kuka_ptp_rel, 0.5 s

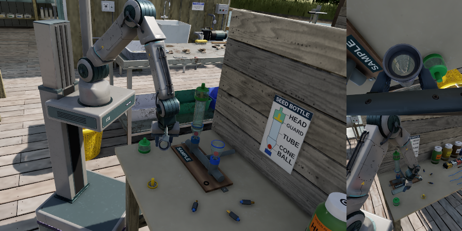R joints 14 40 -7 115 27 43 22, 459 -90 85, -14 30 -95, -90 -43 0, 43. Torso joints 536. Camera 760 -965 701, -26 85 -46, 94 33 8

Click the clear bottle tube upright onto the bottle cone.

PTP_REL {A1 -13.66, A2 -6.66, A3 -9.31, A4 7.51, A5 -7.40, A6 -15.65, A7 10.97}
GRIP(37.2)
